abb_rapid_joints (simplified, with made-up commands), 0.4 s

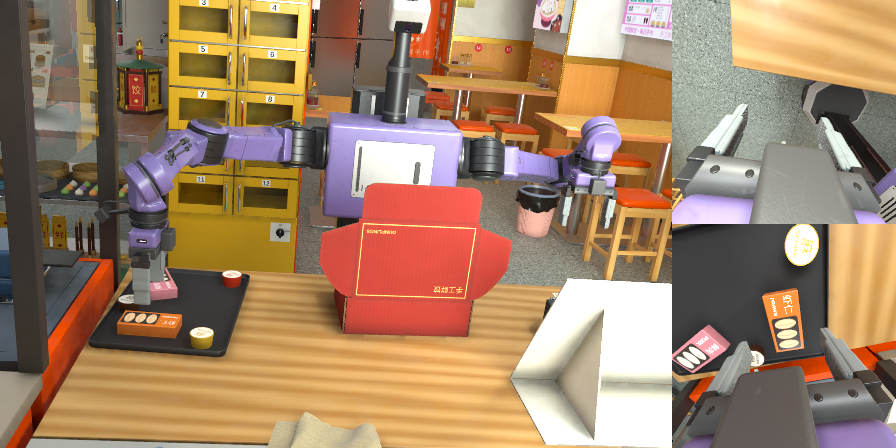R joints 104 50 69 47 -41 -109 -57, 606 -503 95, 0 0 -100, 100 -5 0, 94. L joints 115 121 96 135 -5 -164 90, 247 460 164, 0 1 -100, 0 -100 -1, 94. Torso joints 624. Base. Camera 1809 -247 650, -94 7 -32, 4 100 8
T_ROB_R: MoveAbsJ [104.3,49.5,69.3,46.7,-41.4,-108.9,-57.0], v10, fine, tool0;
T_ROB_R: g_MoveTo 94.0;
T_ROB_L: MoveAbsJ [114.9,120.9,95.6,134.6,-5.3,-164.3,90.1], v10, fine, tool0;
T_ROB_L: g_MoveTo 93.7;
Set_torso [624.3];
Set_base [0.0,0.0,0.0];

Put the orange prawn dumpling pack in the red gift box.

T_ROB_R: MoveAbsJ [102.8,49.5,68.9,46.7,-42.6,-106.2,-57.8], v20, fine, tool0;
T_ROB_R: g_MoveTo 80.0;
T_ROB_L: MoveAbsJ [114.8,120.9,95.6,134.6,-5.2,-164.3,90.2], v10, fine, tool0;
